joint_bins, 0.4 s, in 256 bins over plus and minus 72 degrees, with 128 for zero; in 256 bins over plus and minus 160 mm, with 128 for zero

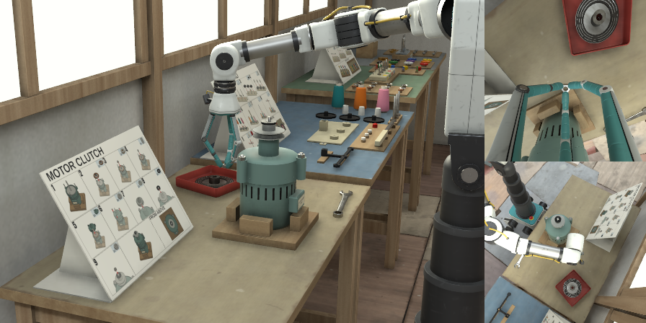R joints 76 44 -87 61 -96 78 -10, 636 -316 127, 0 0 -100, -89 -46 0, 12, tips 0 -11 199, 11 7 199, -11 7 199. Torso joints 407. Base. Camera 59 1417 696, 28 -91 -29, -96 -29 1

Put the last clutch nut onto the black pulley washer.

131 131 128 135 128 132 103 0 128 128 128 128 128 128 128 128 128 128 128 128 128
